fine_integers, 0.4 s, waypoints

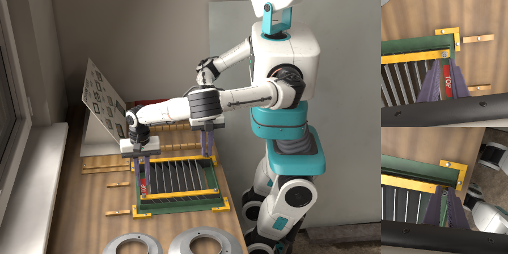R 300 12 70, 0 0 -100, -97 -23 0, 12. L 512 261 113, 0 0 -100, 98 22 -1, 19. Base. Camera 267 1573 1135, 5 -85 -52, -100 -6 -1
29984,1164,7015,24585,-19533,59,1204,51213,26138,11322,-19627,-24488,58,1854,0,0,0

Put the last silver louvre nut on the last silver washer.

29995,1306,7011,13567,-28297,75,46,51365,25665,9239,-19703,-24479,-28,1854,-3,6,3
